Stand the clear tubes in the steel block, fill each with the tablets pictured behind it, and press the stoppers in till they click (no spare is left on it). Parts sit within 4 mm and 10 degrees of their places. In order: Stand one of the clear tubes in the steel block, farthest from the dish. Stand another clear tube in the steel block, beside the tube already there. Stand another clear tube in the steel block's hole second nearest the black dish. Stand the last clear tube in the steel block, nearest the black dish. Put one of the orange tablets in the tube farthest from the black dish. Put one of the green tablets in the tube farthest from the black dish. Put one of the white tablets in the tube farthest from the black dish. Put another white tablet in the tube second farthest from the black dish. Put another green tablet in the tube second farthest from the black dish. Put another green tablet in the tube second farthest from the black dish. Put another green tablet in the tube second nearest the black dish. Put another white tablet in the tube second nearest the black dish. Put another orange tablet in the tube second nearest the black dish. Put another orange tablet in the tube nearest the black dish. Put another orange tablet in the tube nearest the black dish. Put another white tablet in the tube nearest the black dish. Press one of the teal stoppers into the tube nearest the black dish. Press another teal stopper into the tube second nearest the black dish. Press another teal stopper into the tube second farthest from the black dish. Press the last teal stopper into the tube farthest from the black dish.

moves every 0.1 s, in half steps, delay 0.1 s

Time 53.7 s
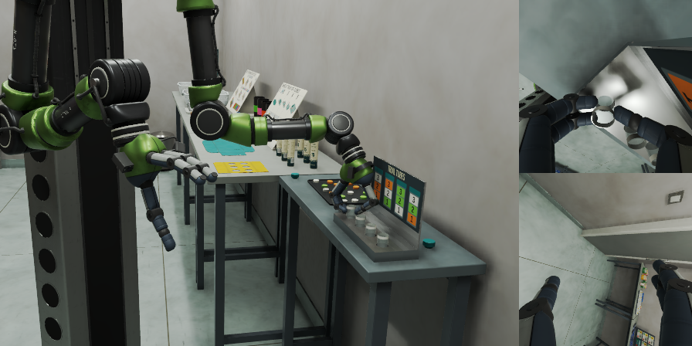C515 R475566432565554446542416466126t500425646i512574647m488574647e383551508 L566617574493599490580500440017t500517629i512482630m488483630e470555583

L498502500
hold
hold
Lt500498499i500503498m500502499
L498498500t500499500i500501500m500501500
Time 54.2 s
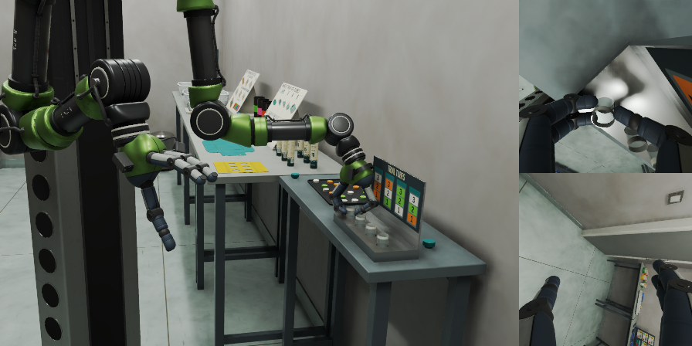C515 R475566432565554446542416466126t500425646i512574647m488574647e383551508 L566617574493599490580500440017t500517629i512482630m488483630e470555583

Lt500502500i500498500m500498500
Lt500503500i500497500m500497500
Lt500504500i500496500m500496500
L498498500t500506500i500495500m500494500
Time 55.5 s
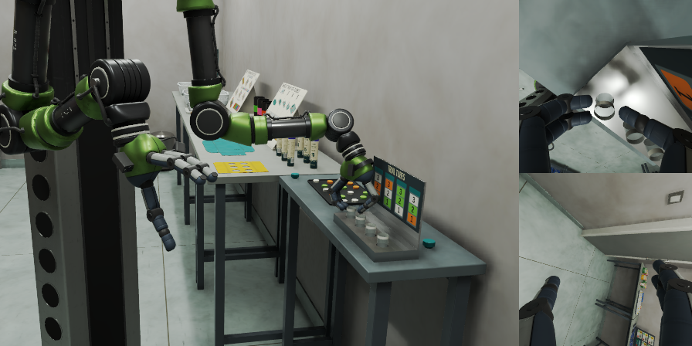C515 R475566432565554446542416466126t500425646i512574647m488574647e383551508 L566612574493599490580500440032t500525629i512476631m488476631e469555583

L482442541499498494500
L474436569498498490500
L471434590497498486500
L473442604499498488500
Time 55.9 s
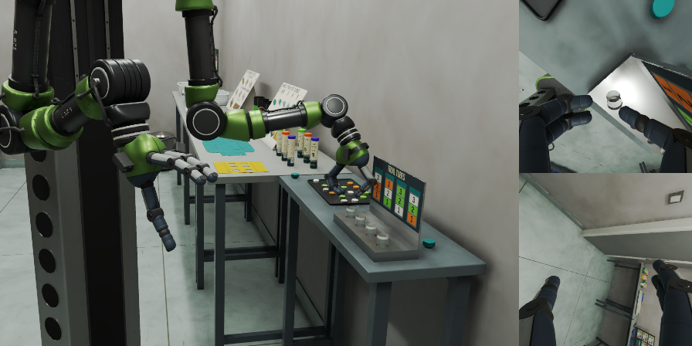C515 R475567432565554446542416466126t500425646i512574647m488574647e383551508 L563602583498599489581495441032t500525629i512476631m488476631e465556583

L481458613500496490500
L495484618503494493500
L510514621503492497500
L524536622506492501500
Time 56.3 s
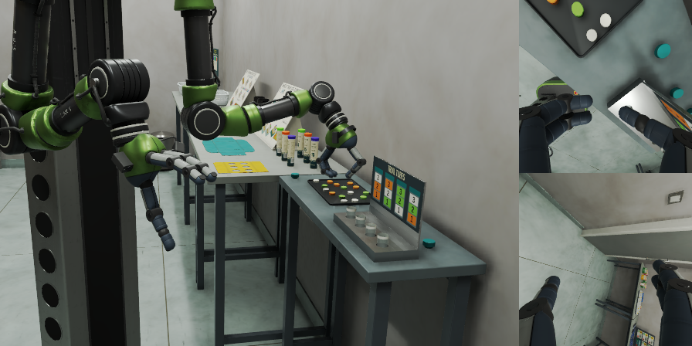C515 R475566432565554446542416466126t500425646i512574647m488574647e383551508 L561598602504599490582491443032t500525629i512476631m488476631e467556584

L534548619507492503500
L538544619507492503500
L538530621506492501500
L537518623506492499500
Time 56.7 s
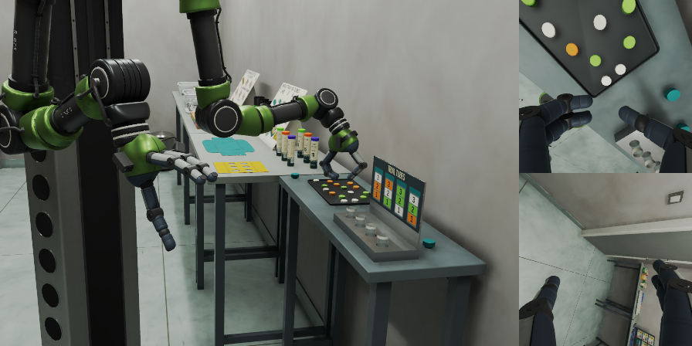C515 R475566432565554446542416466126t500425646i512574647m488574647e383551508 L568606623502600493585494447032t500525629i512476631m488476631e477554592

L535510625505494497500
L533512626503494497500
L533520626503492497500
L533524622503492497500
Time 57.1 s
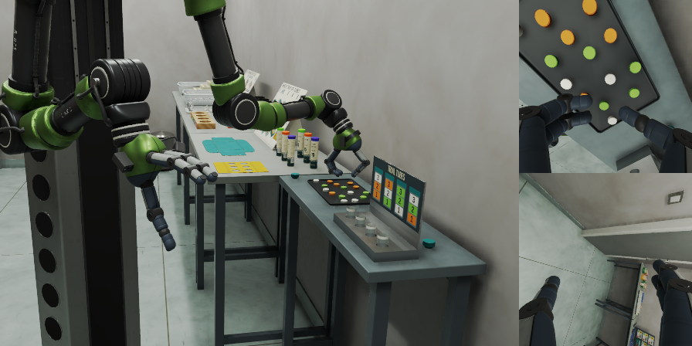C515 R475566432565554446542416466126t500425646i512574647m488574647e383551508 L574608645504600494587494450032t500525629i512476631m488476631e489550603

L534522619503492497500
L530516610503494497500
L525512597503494497500
L518514574
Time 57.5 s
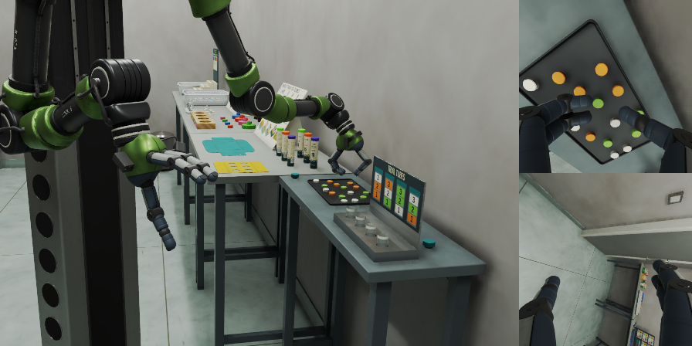C515 R475566432565554446542416466126t500425646i512574647m488574647e383551508 L580612664505600496589493454032t500525629i512476631m488476631e499542616

L510518547502496498500
L505518523
hold
hold
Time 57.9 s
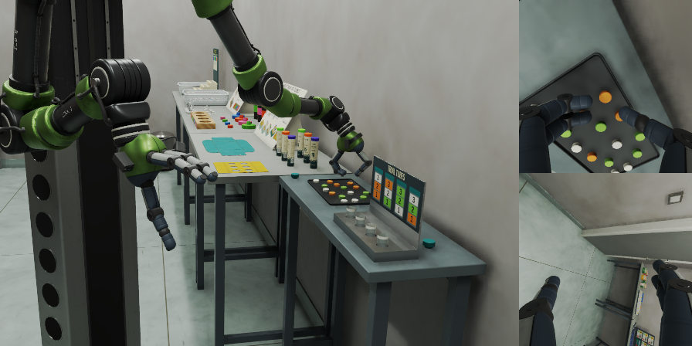C515 R475566432565554446542416466126t500425646i512574647m488574647e383551508 L581616670506600496589493455032t500525629i512476631m488476631e503538622

hold
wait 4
L498518498t500495500i500505500m500505500
L498534498
L498538498i500505500m500505500
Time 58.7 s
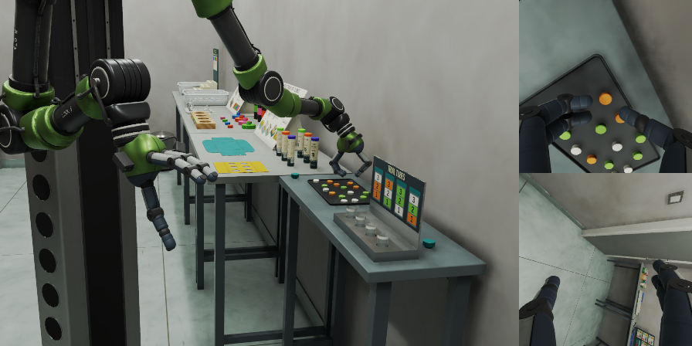C515 R475566432565554446542416466126t500425646i512574647m488574647e383551508 L581617670506600497589493455027t500523629i512478631m488478631e503537623

L498528500t500495500i500505500m500505500
Lt500495500i500505500m500505500
L498504500i500505500m500505500
Lt500495500i500505500m500505500
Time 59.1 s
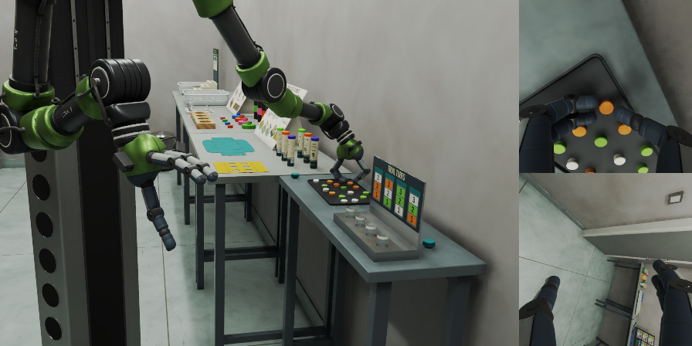C515 R475566432565554446542416466126t500425646i512574647m488574647e383551508 L582622670506600496589493455016t500517629i512484631m488484631e505535624

Lt500495500i500505500m500505500
Li500505500m500505500
L498498498t500500499i500501500m500501500
Lt500499498i500501498m500501498
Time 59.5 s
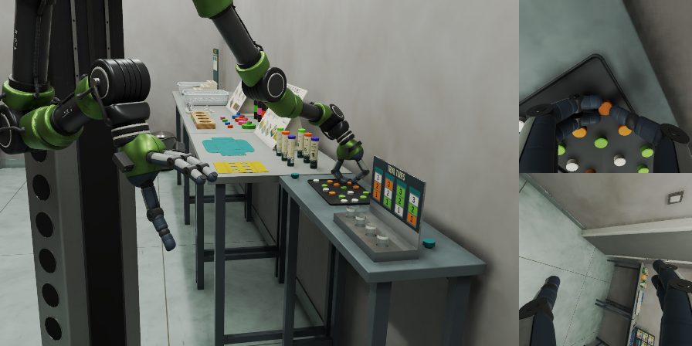C515 R475566432565554446542416466126t500425646i512574647m488574647e383551508 L582622670506600497589493455007t500513629i512488631m488488631e505535624

Lt500498498i500501498m500501498
L498492498t500497499i500502498m500502498
L497484497t500498500i500502499m500502499
L495472487i500502500
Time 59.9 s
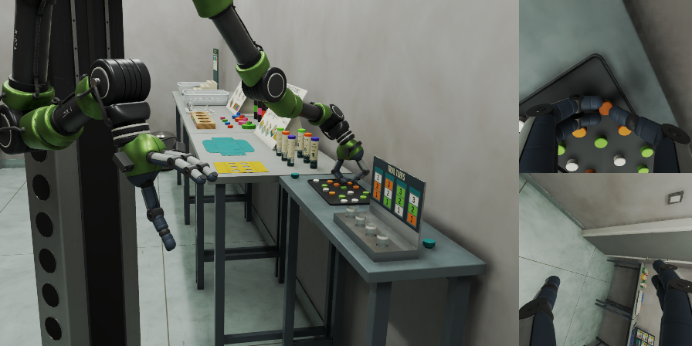C515 R475566432565554446542416466126t500425646i512574647m488574647e383551508 L582622670506600497589493455007t500513628i512488630m488488630e504536624

L494462471500502500500m500501500
L488450445
L485444419500504500500
L480440398500504500500
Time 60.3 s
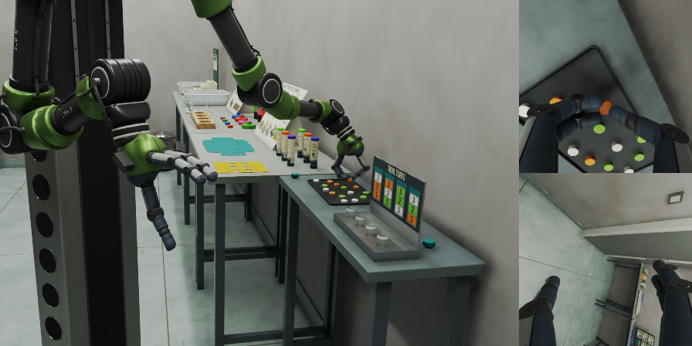C515 R475566432565554446542416466126t500425646i512574647m488574647e383551508 L581615665506600497589493455007t500513629i512488631m488488630e499542615

L477436386500506500500i500502499m500502499
L475434383500506500500t500497499
L475434383498506500500
L473434383498506500500t500497498
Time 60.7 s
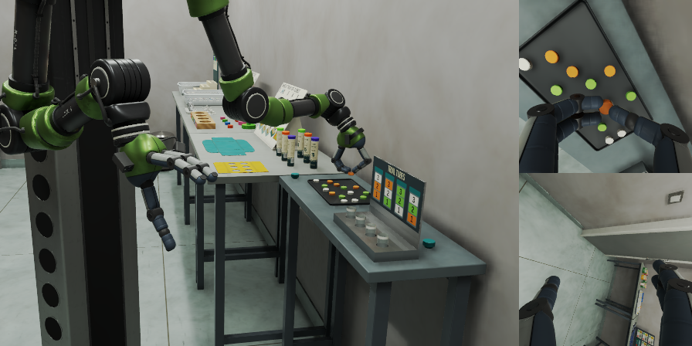C515 R475566432565554446542416466126t500425646i512574647m488574647e383551508 L577605646506600497587493452007t500513629i512488631m488488630e489550602

L471434384498506498500
L470434382
L470438382498504498500
L472442379498506498500
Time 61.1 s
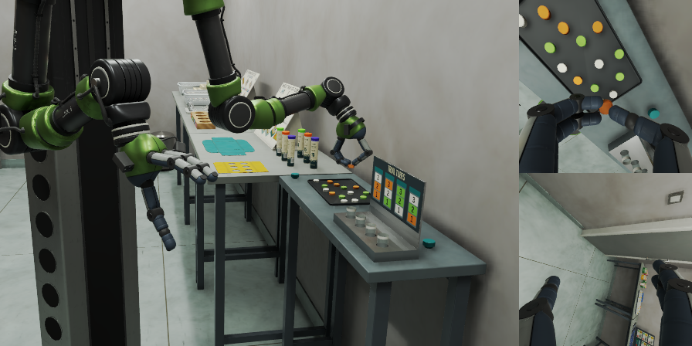C515 R475566432565554446542416466126t500425646i512574647m488574647e383551507 L573594626507600496586492449007t500513629i512488631m488488630e480554593

L473448377
L475456376498506498500
L477464374
L480474371498506498500
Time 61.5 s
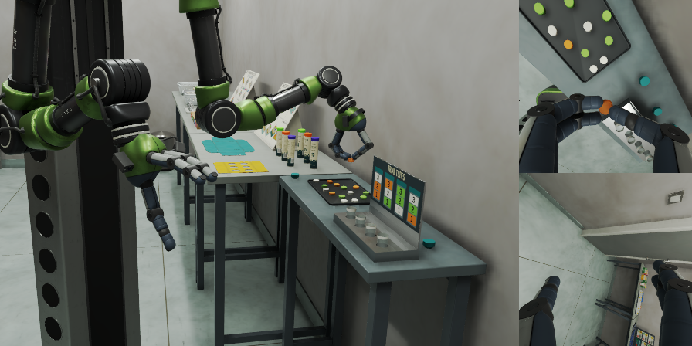C515 R475566432565554446542416466126t500425646i512574647m488574647e383551508 L569585605507600496584491447007t500513629i512488631m488488630e472555586

L486484368498506498500m500502500
L493500366498506500500
L500514367498506500500
L506528370498508500500t500498499
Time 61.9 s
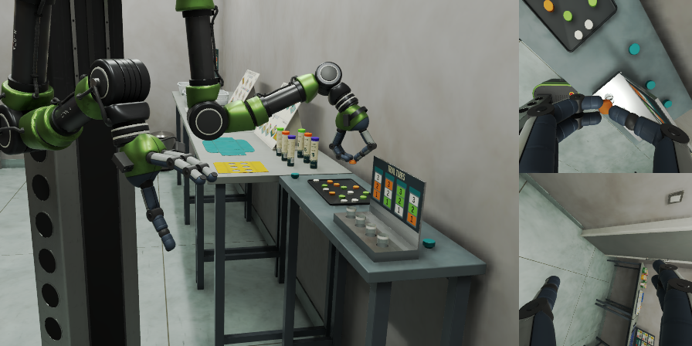C515 R475566432565554446542416466126t500425646i512574647m488574647e383551508 L567583583507600495582491444007t500512628i512488631m488488631e467556583

L511536371498508500500t500497499m500502499
L514544374498506502500
L516546374500504502500
L514546374t500497498
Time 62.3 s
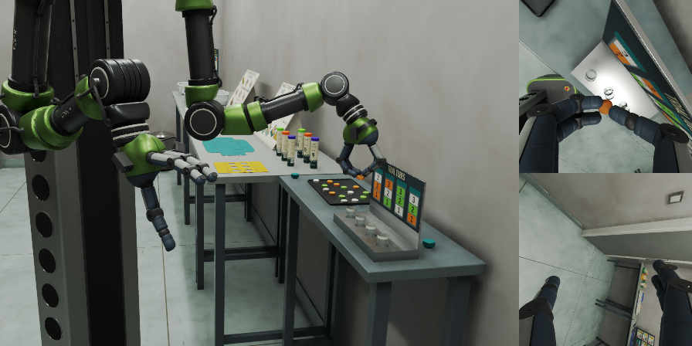C515 R475566432565554446542416466126t500425646i512574647m488574647e383551508 L569590561506600495580492441007t500512629i512488631m488488631e469555582

L514544374500502500500
L512542377
L511540381
L508536394500500500500
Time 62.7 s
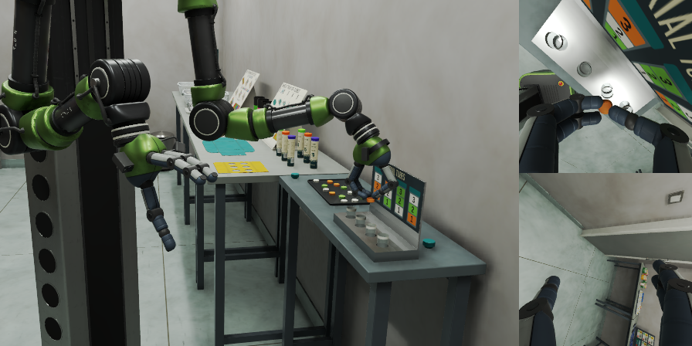C515 R475566432565554446542416466126t500425646i512574647m488574647e383551508 L572598540505600495580493440007t500512629i512488631m488488631e474555579

L505530411
L502526436
L501522459
L500514480500500498500t500498499
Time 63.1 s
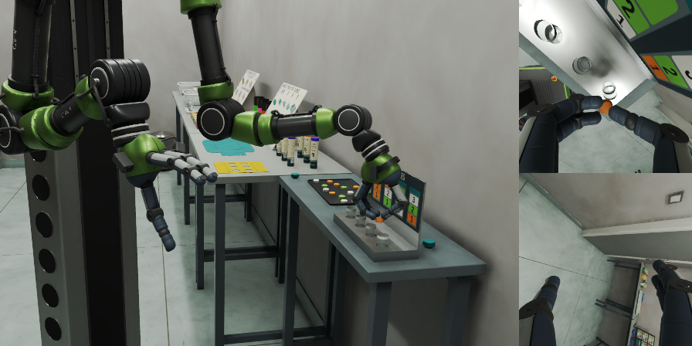C515 R475567432565554446542416466126t500425646i512574647m488574647e383550508 L573603525505600496580494440007t500512629i512488631m488488631e479554575

hold
hold
hold
hold
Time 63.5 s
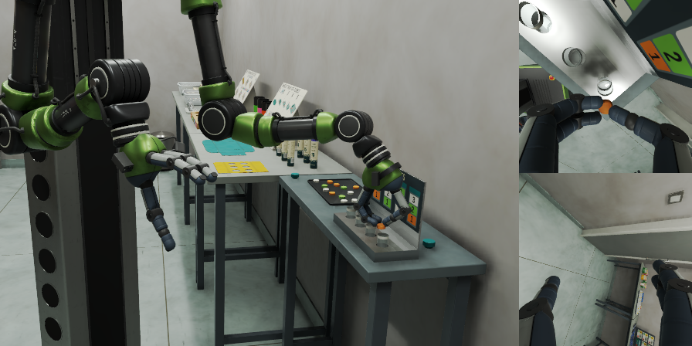C515 R475566432565554446542416466126t500425646i512574647m488574647e383550508 L573605523506600496580493440007t500512629i512488631m488488631e479554575

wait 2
L506508511
L512518518
L515526521
L510526516
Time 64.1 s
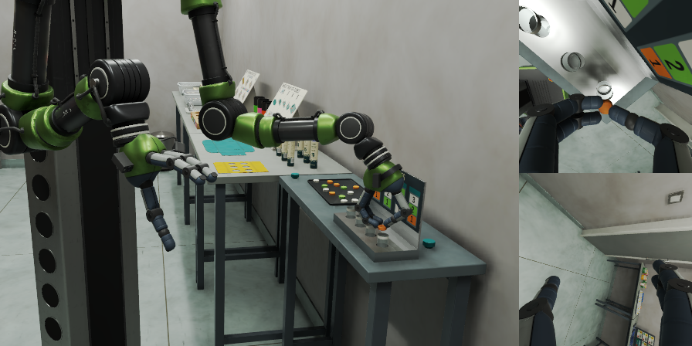C515 R475566432565554446542416466126t500425646i512574647m488574647e383550508 L575607525506600496580493440007t500512629i512488631m488488631e480554575

L504522509
L501518504
hold
L498504500
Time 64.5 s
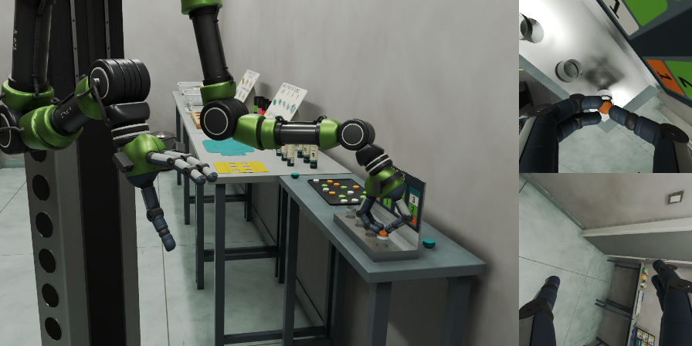C515 R475566432565554446542416466126t500425646i512574647m488574647e383550508 L576611526506600496580493440007t500512629i512488631m488488631e480554575

hold
hold
Lt500499499i500501500m500501499
Lt500501500i500501500m500501500
Lt500502500i500498500m500498500
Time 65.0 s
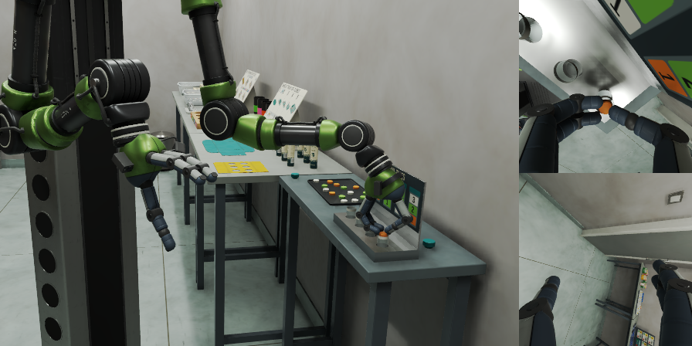C515 R475566432565554446542416466126t500425646i512574647m488574647e383550508 L576611526506600496580493440007t500513629i512488631m488488631e480554575

Lt500503500i500497500m500497500
Lt500507500i500492500m500492500
Lt500511501i500488500m500488500
hold
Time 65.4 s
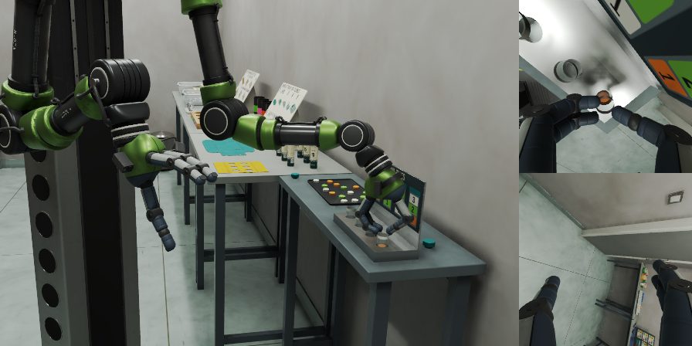C515 R475566432565554446542416466126t500425646i512574647m488574647e383550508 L576611526506600496580493440021t500520629i512482631m488481631e480554575

hold
hold
Lt500501500
L498492500
L498480502
